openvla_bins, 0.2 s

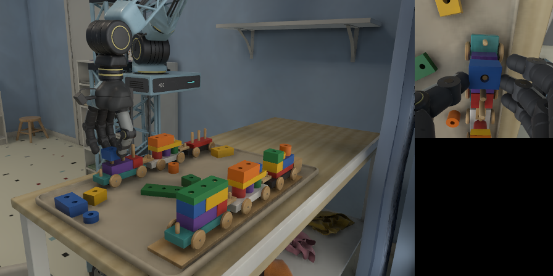R -249 22 847, -4 96 27, -79 -20 58, 36, tips 0 -30 176, 30 37 178, 0 29 179, -30 38 178. Base. Camera 357, 2 -97 -26

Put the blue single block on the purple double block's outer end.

128 136 130 128 128 128 36 128 128 128 128 128 128 128 128 128 128 128 128 128 128 128
